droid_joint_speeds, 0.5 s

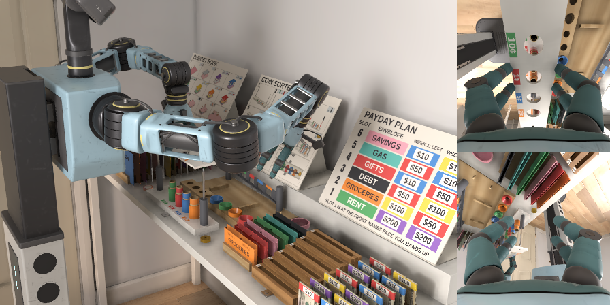R joints 86 64 -76 91 -66 105 -7, 438 -291 252, -27 33 -90, -77 -64 0, 59, tips 19 -38 131, 19 38 131, -19 38 131, -19 -38 131. L joints 101 34 -94 123 -81 87 88, 350 61 213, 0 0 -100, 100 0 0, 62, tips 19 38 131, 19 -39 131, -19 -39 131, -19 39 131. Torso joints 712. Base. Camera -395 -1441 788, 49 80 -34, 85 -52 0

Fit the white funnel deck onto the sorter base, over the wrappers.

[0.00, 0.00, 0.00, 0.00, 0.00, 0.00, 0.00, 0.47, 0.000, 0.000, 0.000, 0.000, 0.000, 0.000, 0.000, 0.000, 0.000, 0.000, 0.000, 0.000, -0.01, -0.01, -0.07, 0.00, -0.05, -0.06, 0.01, 0.58, 0.000, 0.000, 0.000, 0.000, 0.000, 0.000, 0.000, 0.000, 0.000, 0.000, 0.000, 0.000, -0.001, 0.000, 0.000, 0.000]
